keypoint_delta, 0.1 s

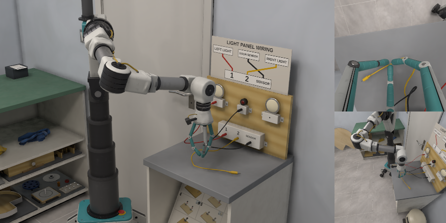R 146 843 1723, 0 100 0, -14 0 99, 6, tips 0 -10 198, 9 5 197, -7 4 198. Base. Camera 927, 0 35 94, 100 0 0

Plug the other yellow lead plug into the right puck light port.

R508486500502499481499499519t500491502i508505502m491505501 B500500500
